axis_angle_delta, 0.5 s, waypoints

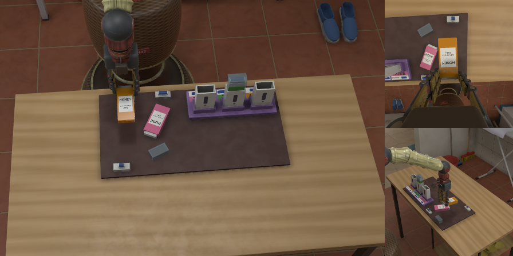R 552 -101 987, 1 0 -100, -12 -99 0, 48. Camera 1551 -171 2442, -49 14 -86, 21 98 4

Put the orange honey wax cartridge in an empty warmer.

position: -0.1 2.0 9.9; rotation: -0.06 0.40 0.91 34.9; gripper: 3.7
